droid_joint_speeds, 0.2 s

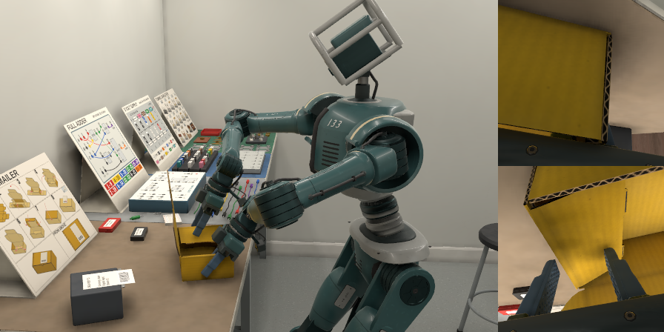R joints 84 38 -103 117 -131 74 -93, 469 -119 69, 47 1 -88, -1 100 0, 52. L joints 79 27 -112 116 -152 79 -74, 458 77 26, 64 2 -77, -2 100 1, 9. Torso joints 399. Base. Camera 555 1407 656, -15 -96 -25, -99 16 0

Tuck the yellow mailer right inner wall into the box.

[-0.13, 0.06, -0.06, -0.05, -0.12, -0.13, 0.01, 0.53, 0.00, 0.00, 0.00, 0.00, 0.00, 0.00, 0.00, 1.00, 0.000, 0.000, 0.000, 0.00]
